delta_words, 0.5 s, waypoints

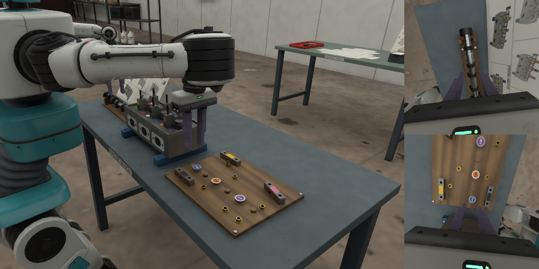R -18 414 809, 0 100 0, -80 0 -60, 34. L -389 419 1329, 0 100 0, 80 0 60, 45. Base. Camera 504, 0 43 90, 100 -1 0

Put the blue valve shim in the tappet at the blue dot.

R right 7 down 58 near 12 tipaway 0 L right 0 B500500500
